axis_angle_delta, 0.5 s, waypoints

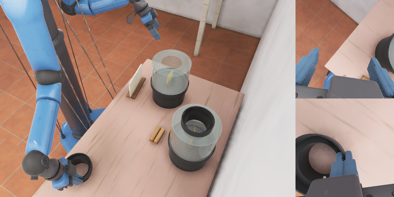R 279 -487 862, 28 20 -94, 58 -82 0, 5. L 343 288 1037, 47 17 -87, 34 -94 0, 94. Base. Camera 634 -689 1728, -21 60 -77, 94 33 0

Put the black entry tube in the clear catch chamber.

right position: 0.4 0.7 2.5; gripper: 0.0
left position: 0.0 0.0 0.0; rotation: -0.36 -0.93 -0.04 0.1
base: 0.0 0.0 0.0
